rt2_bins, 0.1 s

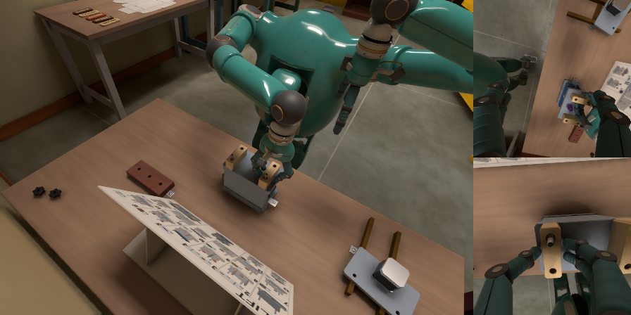R 469 132 157, -1 -2 -100, -2 -100 2, 33, tips 0 -25 145, 12 25 147, -12 25 147. L 317 223 333, 0 0 -100, 98 21 0, 126, tips 0 75 145, 12 -74 147, -12 -74 147. Base. Camera 870 254 682, -57 -33 -75, -56 83 6

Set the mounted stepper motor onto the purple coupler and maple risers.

0 128 128 138 128 128 127 184 128 126 128 128 130 128 128 130 128 133 136 123 128 128 125 6 128 124 128 128 132 128 128 132 128 128 128 128
